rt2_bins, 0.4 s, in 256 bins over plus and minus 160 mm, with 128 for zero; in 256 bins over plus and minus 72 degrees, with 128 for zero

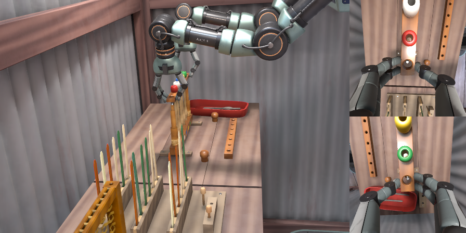R 617 -149 216, 0 22 -98, 100 0 0, 24, tips 0 -22 145, 12 19 147, -12 19 147. L 616 145 217, 0 -22 -98, -100 0 0, 24, tips 0 21 145, 12 -20 147, -12 -20 146. Base. Camera 346 1371 613, 20 -92 -35, -98 -19 -7

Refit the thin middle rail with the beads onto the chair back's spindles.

0 129 127 124 128 127 128 237 128 128 128 128 128 128 128 128 128 129 127 124 127 127 128 237 128 128 128 128 128 128 128 128 128 128 128 128
